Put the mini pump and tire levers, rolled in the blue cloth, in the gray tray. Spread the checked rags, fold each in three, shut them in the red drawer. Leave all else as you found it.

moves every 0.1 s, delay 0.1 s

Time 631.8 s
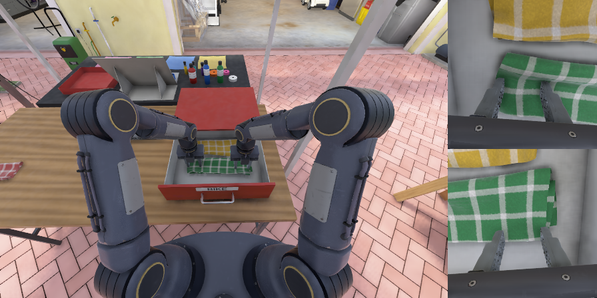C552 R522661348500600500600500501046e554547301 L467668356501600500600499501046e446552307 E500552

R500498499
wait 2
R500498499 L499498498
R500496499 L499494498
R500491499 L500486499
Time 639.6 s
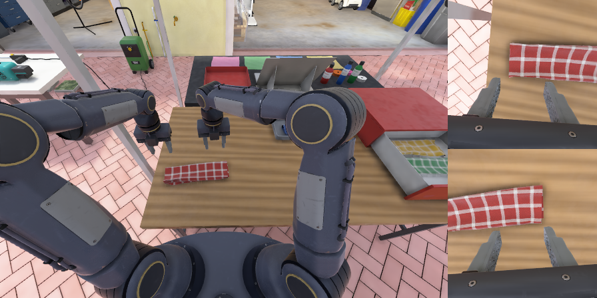C552 R493630353501600499600499509055e543546298 L441631348499600500600501510056e432537278 E500552

B500506500
hold
hold
R501501499 L501501499
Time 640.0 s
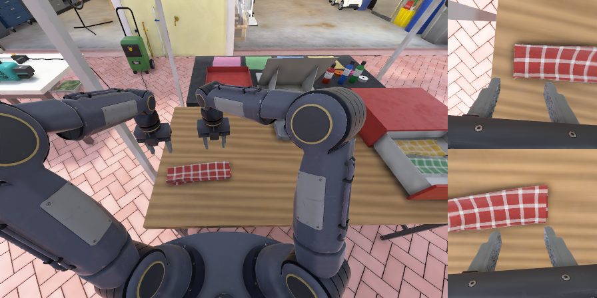C552 R493630353501600499600499509055e542546298 L441631348499600500600501510056e431537278 E500552

R501511498 L502510498
R501523497 L504522497500500500497
R502535497 L506534497
R502541497500500500497 L508540497
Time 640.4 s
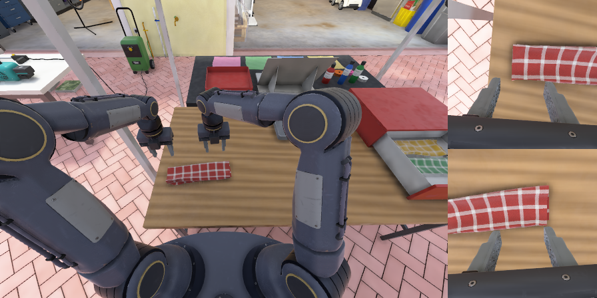C552 R493635353501600499600499509055e541547299 L442636347499600500600501510056e431538280 E500552

R502543496 L508542497
R502540496501499500500 L507539497
R502537496 L506535497
R501532497501499501497 L505531497501499500497
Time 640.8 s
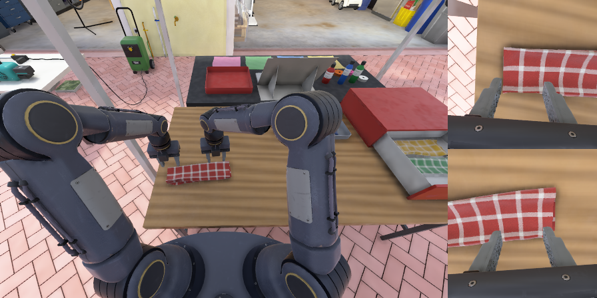C552 R494654351502600500599498510052e538551304 L445654346499600500600501510053e433541289 E500552

R501528498 L504527497
R501524499 L502523498
R501521498 L501520499
R501517498 L501517500
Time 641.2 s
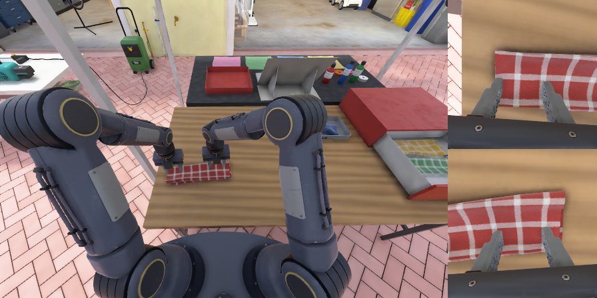C552 R494666351501600500599499510050e535555308 L446666346499600500599501511050e436545296 E500552

R500513499 L501514499
R500511499 L501511499
R500508500 L500507499
R501504500 L500504500
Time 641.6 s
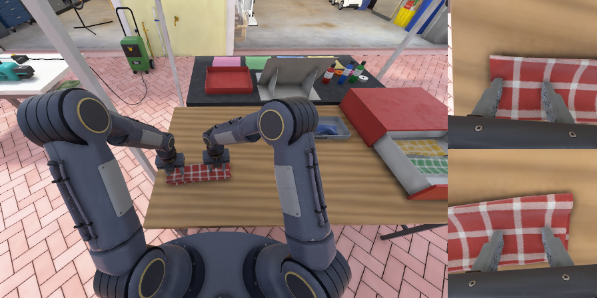C552 R494671351501600500599499511050e534558310 L446671346499600500599501511050e437548301 E500552

hold
R501500499
hold
L501499499
hold
R500497499 L501497499
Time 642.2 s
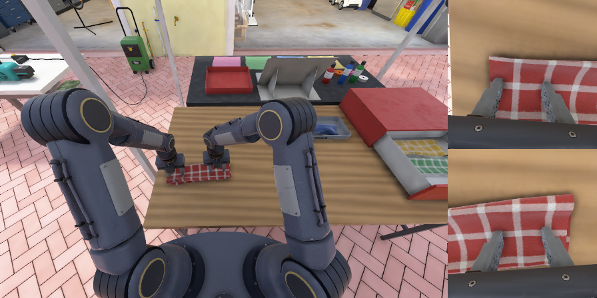C552 R494672351501600500599499510050e533559311 L446672346499600500599501511050e437549302 E500552

R500495499 L502495499499500501500
R502495500 L504495500
R504498501500500499500 L506498502
R504501501 L505502501
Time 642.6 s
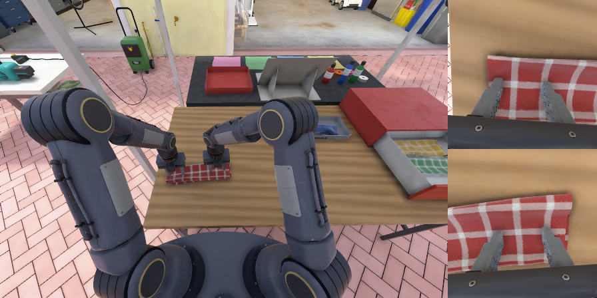C552 R495671351501600500599499510050e534558310 L447671346498600500599502511050e438548302 E500552

R502503500500500500500 L503504500
R501503499
hold
hold
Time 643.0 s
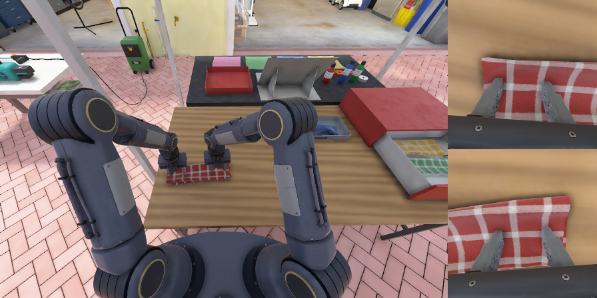C552 R495672351501600500599499510050e534559311 L448672346498600499599502511050e438549303 E500552

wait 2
R501500499 L500500499
R501502499 L500502499
R501504499 L500504499
R500505499 L500504499
R500505499 L500504499
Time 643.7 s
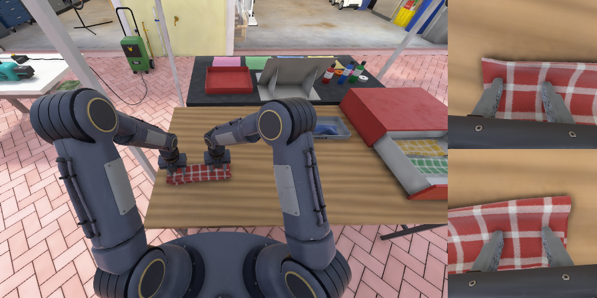C552 R495673351501600500599499510050e533559311 L448673346498600499599502511050e439550303 E500552

L500505499
hold
L500504499
hold
R501504499
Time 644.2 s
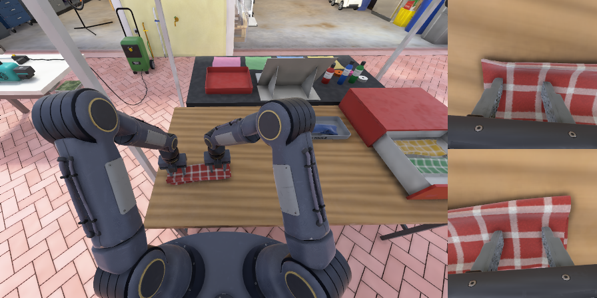C552 R495673352501600500599499510050e533559312 L448673347498600500599502511050e438550304 E500552

hold
hold
L500503499
L500503499500500500500
R500504499500500500500 L500504499
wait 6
R500504499500500501500
hold
hold
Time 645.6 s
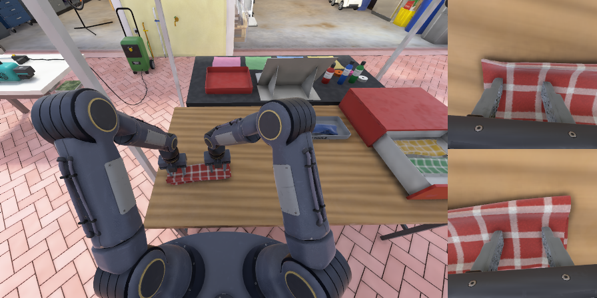C552 R495673352501600500599499510050e533559312 L448673347498600500599502511050e438550304 E500552

hold
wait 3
R500504499500500501493 L501504499500500500493
R499504499
R498504499500500500490 L503504499500500500490
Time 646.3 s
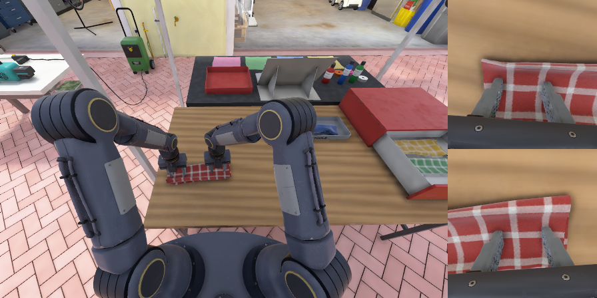C552 R495673352500600500599500510050e534559312 L448673347498600500599502511050e438550304 E500552

R497504499 L503504499
R497504499 L503504499500500499492
R499504498500500501492 L503504499
R498504498500500501490 L502504499500500500495
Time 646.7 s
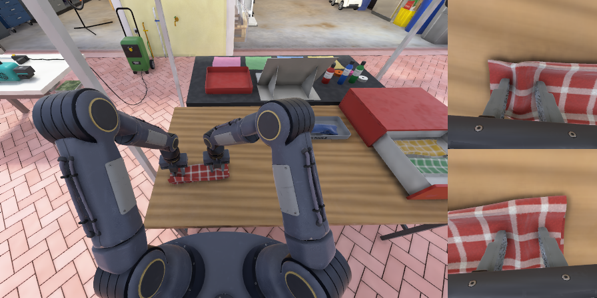C552 R494673352501600500599499510034e533560312 L449673347499600500599501511033e439550304 E500552

R498504498500500500495 L503504499
R497504498500500500490 L503504499500500500494
R497505498 L504504499
R498505498499500500496 L503504499500500500495
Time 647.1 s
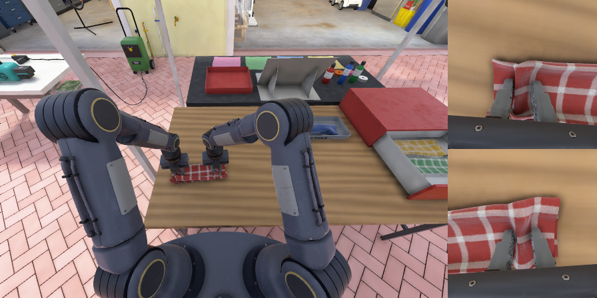C552 R493673351500600501599500510022e532560312 L450673347498600500599502511024e439550304 E500552

R498504498 L503504499
R498504498500500501493 L503505499500500499493
R497505498500500501500 L504504499
R498505498500500500496 L503504499500500500493
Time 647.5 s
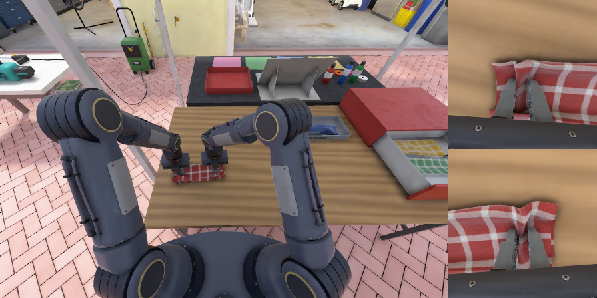C552 R492673351500600500599500510014e532560312 L451673347499600500599501511016e440550304 E500552

R498504498 L503505499
R498504498500499500495 L503505498
R497505498 L504504498
R498505498 L503504498499500500494
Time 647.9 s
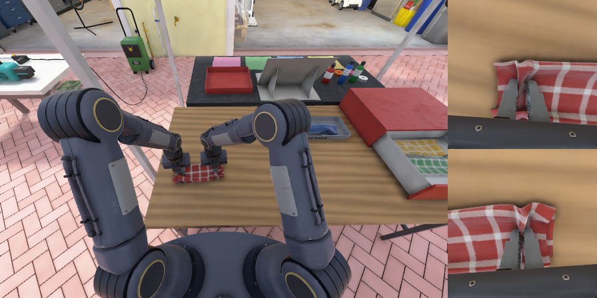C552 R491673351500600500599500510004e531560312 L452673348498600501599501511012e440550304 E500552

R497505498 L503505498
R497505498 L502506499
R497504498 L502505499
hold
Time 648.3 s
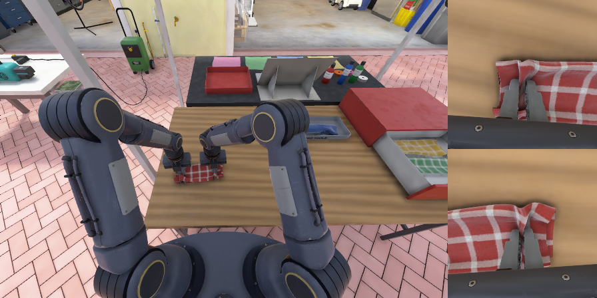C552 R490673351501600501599499511004e530560312 L452673348498600500599502511008e441550305 E500552

L501504499
R499505498
hold
L501504499
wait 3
R499501498 L501501499
R500498498 L501498499
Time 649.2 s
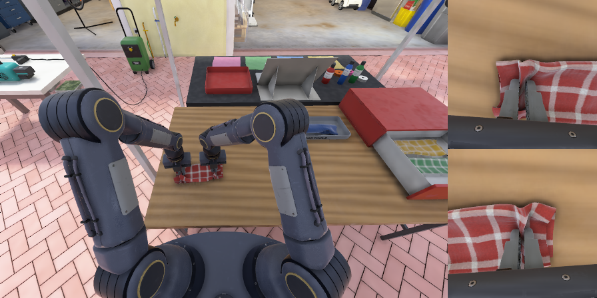C552 R490673351501600500599499511004e530560312 L452672347498600500599502511008e441550304 E500552

R500493498 L501494499
R500488499 L500490499
R500486499 L500487498501501500500
R500486499500501500500 L500487499
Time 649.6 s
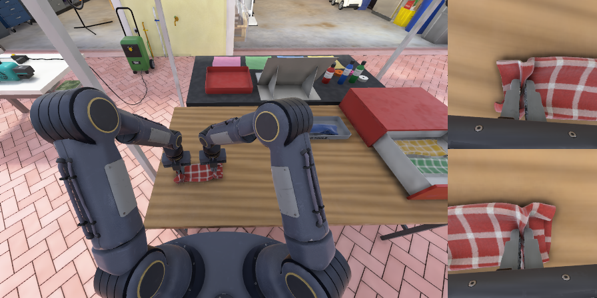C552 R490670351500600500599500511004e531559310 L452669347499600500599501511006e440548302 E500552

R501486499 L501486499
R501486499 L500487499
R501486500 L500486499500500499490
R501486499499500500500 L500487499
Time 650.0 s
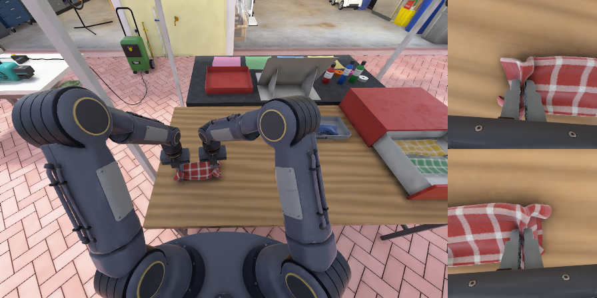C552 R490664351500600500600500510004e533556308 L452664347499600500599501510006e439546298 E500552

R501486499 L500486500
R501487499 L500487499
R501490499 L500490499
R501492500 L500493499
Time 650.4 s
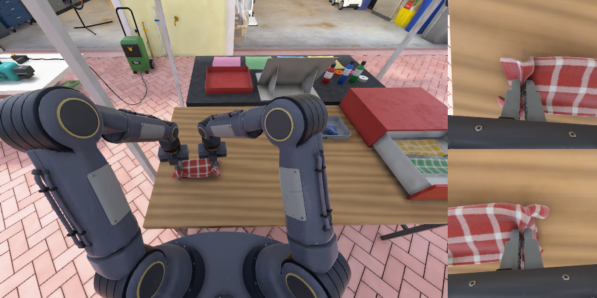C552 R490659351500600499600500510004e535554306 L452659347500600500599500510005e438544295 E500552

hold
hold
L500499499
hold
R501498499 L501498499
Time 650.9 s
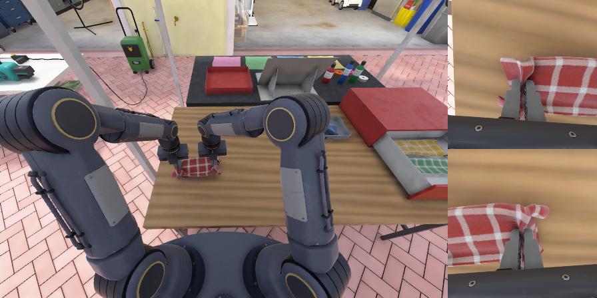C552 R491658351500600499600500510004e535553306 L452658347500600500599500510005e438543294 E500552

R502492498 L502492498500501500500
R503483497 L503484497499501500500
R506475494499501500500 L505474496499501500500
R508470493 L507470495498501501500
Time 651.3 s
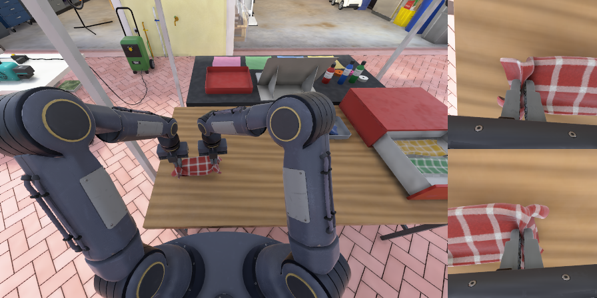C552 R491653350500600499600500510004e536552304 L453653346500600499600500509005e437542291 E500552

R510469492499501499500 L510469494498502501500
R511470491499501499500 L511471493
R513474490498502500500 L513474492498501500500
R514478490498502500500 L514477492498501500500
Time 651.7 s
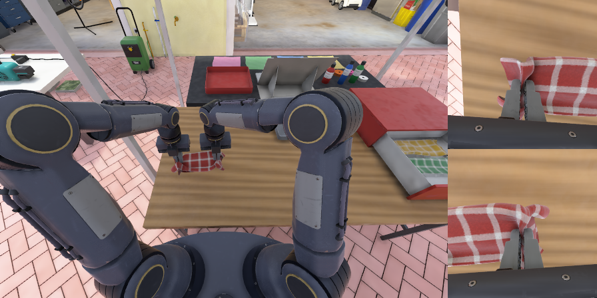C552 R494642347501600498600499508004e541546298 L456643344499600498600501507005e436539285 E500552

R517479490498502500500 L516479491497502500500
R518480488498502500500 L518480490498502499500
R521481486497502500500 L521481488498502499500
R523482485497502500500 L523482488497502500500
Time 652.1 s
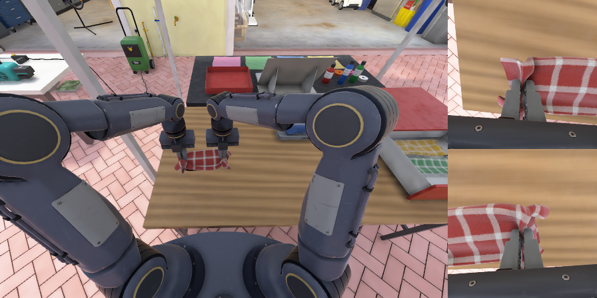C552 R502633343500600495600500505004e548542293 L463633341500600494600501505005e437537281 E500552

R526484484497502499500 L525484487497502500500
R527485484498502499500 L527486486497502500500
R529487482498502500500 L529487485498502499500
R530489482497502500500 L529489485498502499500
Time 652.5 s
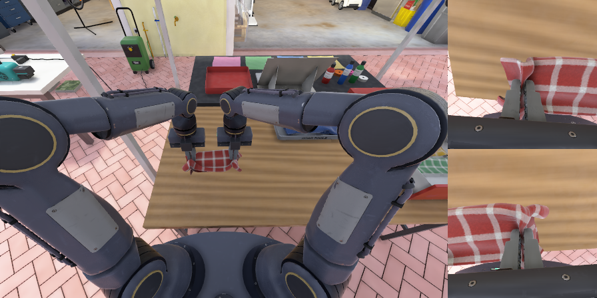C552 R512626336500600491600500502004e555538286 L474627335499600490600501502005e439536279 E500552

R525493485 L524493487498502499500
R517496489 L517496490
R509498494 L509498495499501500500
hold
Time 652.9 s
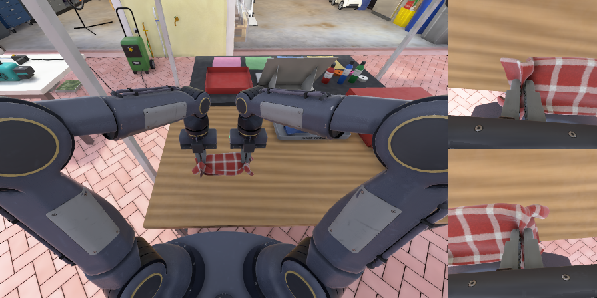C552 R521624331500599489600500501004e562536279 L482624331500599488600500500005e441536279 E500552

hold
R500499499499501500500
hold
R500499499500500500500
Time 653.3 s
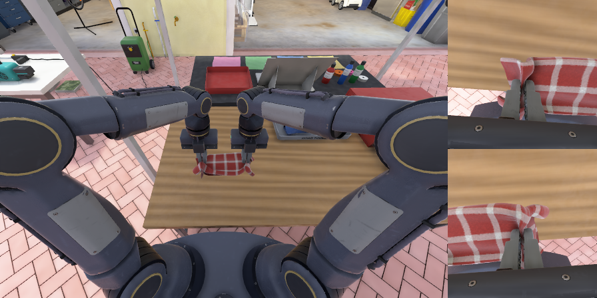C552 R521624331500599488600500500004e563536279 L483624331500599488600500500005e441536279 E500552

hold
hold
hold
L499499498
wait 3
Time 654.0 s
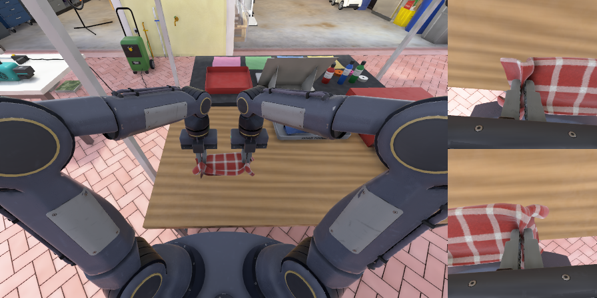C552 R521624331500599488600500501004e563536279 L483624331500599488600500500005e441536279 E500552

B500499500
B500496500
B500491500
B500486500
R502500499 B500480500
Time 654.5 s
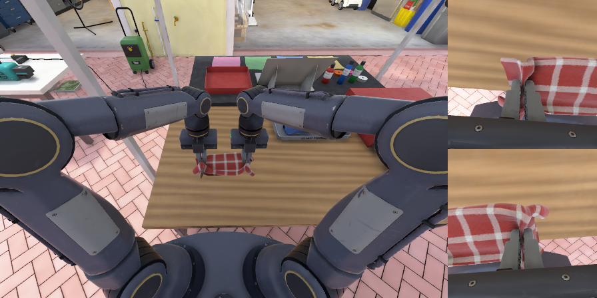C552 R521624331500599488600500501004e563536279 L483624331500599488600500500005e441536279 E500552

B500475500
B500470500
B500466500
B500462500
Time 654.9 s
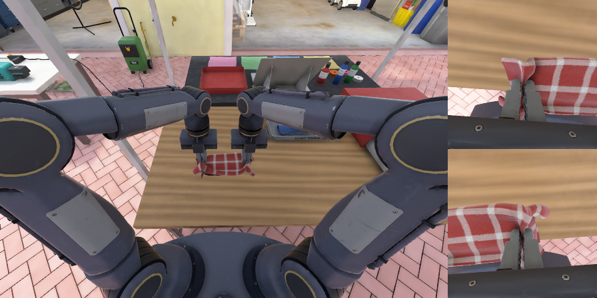C552 R521624331500599488600500501004e563536279 L483624331500599488600500500005e441536279 E500552

B500458500
B500453500
B500448500
B499444499
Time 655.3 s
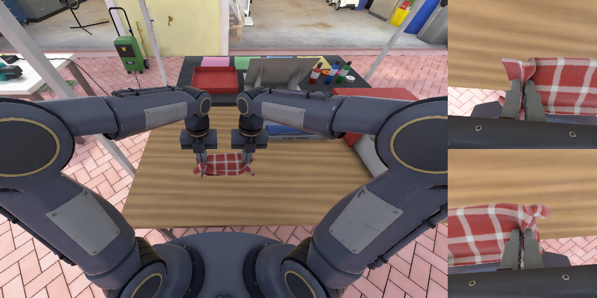C552 R521624331500599488600500501004e564536279 L483624331500599488600500500005e442536279 E500552

B499442499
L499500499 B500437500
B500435500
B500431500
